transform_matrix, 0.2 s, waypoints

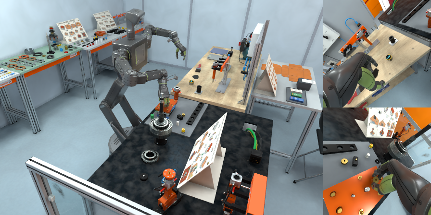R 436 -256 953, 1 1 -100, 53 -85 0, 15, tips 16 31 124, 25 61 126, 5 61 125, -10 43 55, -22 42 51. L 317 396 1067, 0 0 -100, -99 17 0, 34, tips 15 -13 124, 15 -80 125, 6 -43 74, -10 -40 66, -21 -39 60. Base. Camera 941 -1587 1834, -32 78 -54, 92 39 3
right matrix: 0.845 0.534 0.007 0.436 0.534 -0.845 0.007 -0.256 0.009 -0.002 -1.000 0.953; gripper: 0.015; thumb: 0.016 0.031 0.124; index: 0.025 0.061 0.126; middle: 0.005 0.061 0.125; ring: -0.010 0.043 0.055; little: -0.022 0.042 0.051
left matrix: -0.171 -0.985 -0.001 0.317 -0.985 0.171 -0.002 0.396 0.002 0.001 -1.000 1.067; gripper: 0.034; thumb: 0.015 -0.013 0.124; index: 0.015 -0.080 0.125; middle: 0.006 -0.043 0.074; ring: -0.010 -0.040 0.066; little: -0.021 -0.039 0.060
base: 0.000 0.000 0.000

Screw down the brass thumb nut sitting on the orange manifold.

right matrix: 0.994 0.109 0.000 0.435 0.109 -0.994 -0.007 -0.253 -0.001 0.007 -1.000 0.954; gripper: 0.000; thumb: 0.019 0.049 0.118; index: 0.022 0.046 0.120; middle: 0.005 0.050 0.120; ring: -0.011 0.044 0.055
left matrix: -0.171 -0.985 0.000 0.317 -0.985 0.171 -0.003 0.397 0.003 0.000 -1.000 1.067; thumb: 0.016 -0.013 0.124; index: 0.016 -0.080 0.125; middle: 0.006 -0.044 0.075; little: -0.021 -0.039 0.059
